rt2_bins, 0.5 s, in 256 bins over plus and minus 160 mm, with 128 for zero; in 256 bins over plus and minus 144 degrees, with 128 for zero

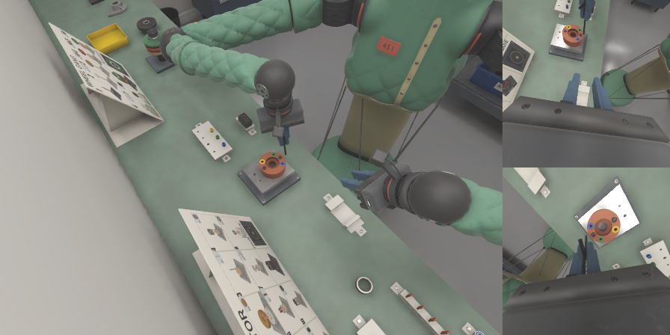R 563 -185 160, -2 12 -99, 65 -75 -10, 4. L 622 22 209, -28 -65 -71, -92 40 0, 25. Base. Camera 1000 24 809, -42 -32 -85, -51 86 -7

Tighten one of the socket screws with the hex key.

0 130 123 119 124 128 134 255 128 128 128 128 128 128 198 128 128 128
